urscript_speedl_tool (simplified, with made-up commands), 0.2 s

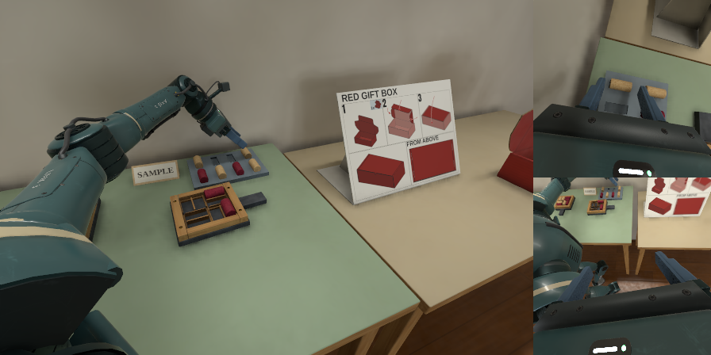R 358 33 -67, -38 62 69, 83 -10 55, 110. L -84 329 693, 62 75 24, 37 0 -93, 58. Base. Head 34 34. Camera 1248, 0 56 83, 100 0 0

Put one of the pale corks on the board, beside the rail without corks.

right: speedl(in_tool([0.000, 0.000, 0.000, 0.00, 0.00, 0.00]), a=5)
right: rq_move(0)
left: speedl(in_tool([-0.003, 0.002, 0.093, 0.00, 0.00, 0.00]), a=5)
left: rq_move(121)
set_base([0.000, 0.000, 0.00])
set_head([0.00, 0.00])
